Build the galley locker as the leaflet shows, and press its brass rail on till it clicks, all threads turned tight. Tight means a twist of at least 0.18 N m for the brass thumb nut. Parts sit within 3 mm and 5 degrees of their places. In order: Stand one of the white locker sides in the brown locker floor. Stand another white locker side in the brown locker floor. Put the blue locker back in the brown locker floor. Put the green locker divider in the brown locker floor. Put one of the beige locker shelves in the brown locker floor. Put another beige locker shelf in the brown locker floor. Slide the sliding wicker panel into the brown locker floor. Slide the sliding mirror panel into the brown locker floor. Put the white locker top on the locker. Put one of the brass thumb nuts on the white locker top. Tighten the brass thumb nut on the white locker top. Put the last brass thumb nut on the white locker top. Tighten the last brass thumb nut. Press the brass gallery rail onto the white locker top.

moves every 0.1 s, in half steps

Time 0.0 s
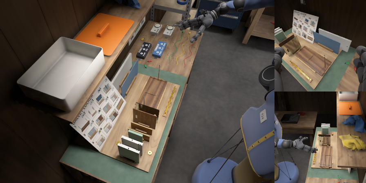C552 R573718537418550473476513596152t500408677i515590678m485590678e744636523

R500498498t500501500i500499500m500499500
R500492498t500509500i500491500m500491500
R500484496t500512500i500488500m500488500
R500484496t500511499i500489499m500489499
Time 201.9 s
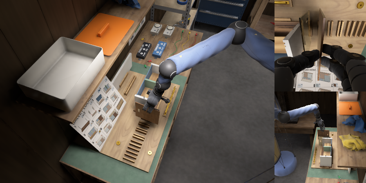C552 R508767425475596508457496410000t500489676i515510678m485510677e621668470

R539394478500512498500e510446503
R541396476500512498500e512446503
R541398480500516498500e514448503
R541406488500518498500e514448501
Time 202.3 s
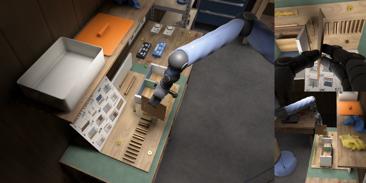C552 R516746422475596511448496414000t500489676i515510678m485510677e625656471

R538418502500524498500e518432499
R537438518500528498500e526414497
R534460532500534500500e526412493
R530476544500536500500e526424493
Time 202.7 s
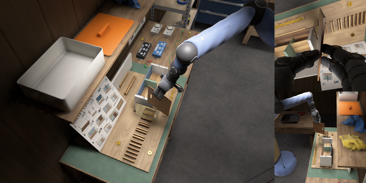C552 R524735427478596516431496428000t500489676i515510678m485510677e630639471

R526490549500538500500e520436491
R523496551500538500500e519440489
R525496551502538500500e517438485
R525494551502538500500e515444485
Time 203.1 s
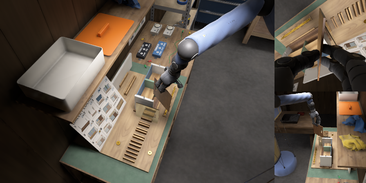C552 R529735438483596521414496449000t500489676i515510678m485510677e634625469

R525494551500538500500e514468495
R525496553500540500500e512476497
R525498555502538500500e510476495
R523496553502538500500e506486496
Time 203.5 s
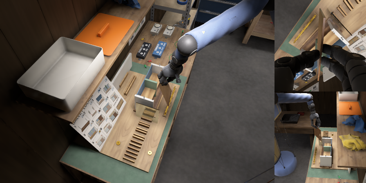C552 R534735450489596526403496475000t500489676i515509678m485510677e637618467

R523496551500538500500e510502506
R523498551500538502500e509512510
R523504557502538502500e507516510
R521512559502538500500
